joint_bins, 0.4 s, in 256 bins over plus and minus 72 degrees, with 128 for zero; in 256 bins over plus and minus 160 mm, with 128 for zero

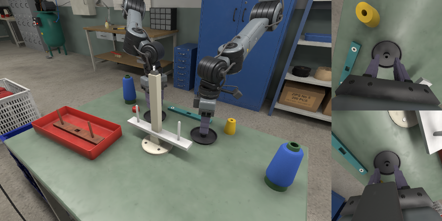R joints 16 12 -43 73 -55 -66 33, 374 -75 809, 1 0 -100, 87 -49 0, 40. L joints 3 3 -16 74 -14 -75 -49, 409 149 790, 0 0 -100, 98 19 0, 41. Torso joints 615. Base. Camera 929 255 1171, -76 -38 -52, -45 90 -1

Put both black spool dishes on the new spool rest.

131 127 122 119 137 134 122 110 129 128 127 125 129 130 128 110 128 128 128 128
